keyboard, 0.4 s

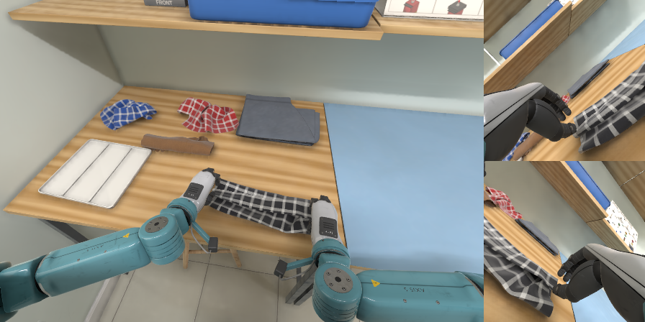R 180 501 258, 13 84 52, 22 -54 82, 17, tips 15 31 124, 21 63 125, 4 63 125. L -78 500 338, 14 84 52, -22 54 -81, 17, tips 15 -31 124, 21 -63 125, 4 -62 125. Base. Head 9 49. Camera 1332, 0 75 66, 100 0 0

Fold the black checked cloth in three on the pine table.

R> a13 r12 w11 k11 q2 j2 L> d16 r12 w4 k11 e3 j4 x1
